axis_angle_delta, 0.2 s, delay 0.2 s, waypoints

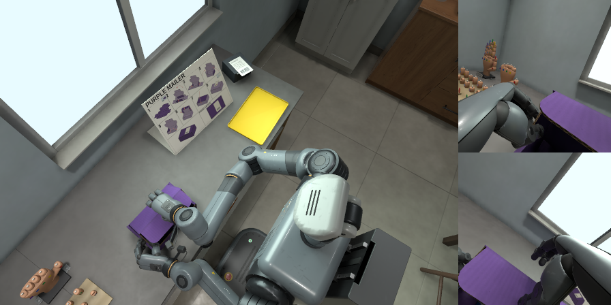R 480 124 209, 20 -2 -98, 97 -9 21, 67, tips 16 6 124, 27 89 125, 6 89 125, -16 89 121. L 483 236 121, 73 -43 -54, -60 -78 -18, 2, tips 18 -35 123, 24 -57 125, 6 -50 124, -13 -54 120. Camera 189 248 1232, 19 -40 -90, -83 -55 6

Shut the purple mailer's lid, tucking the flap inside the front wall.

right position: 0.1 0.0 -0.1; rotation: -0.61 0.35 0.71 0.1; gripper: 6.9; thumb: 0.1 -0.2 0.0; index: 0.0 0.0 0.0; middle: 0.0 0.0 0.0; ring: 0.0 0.0 0.0
left position: 0.1 0.0 -0.1; rotation: 0.30 0.87 -0.39 0.4; gripper: 0.8; thumb: 0.0 0.3 0.0; index: 0.0 -0.3 0.0; middle: 0.0 -0.3 0.0; ring: 0.0 -0.4 0.0
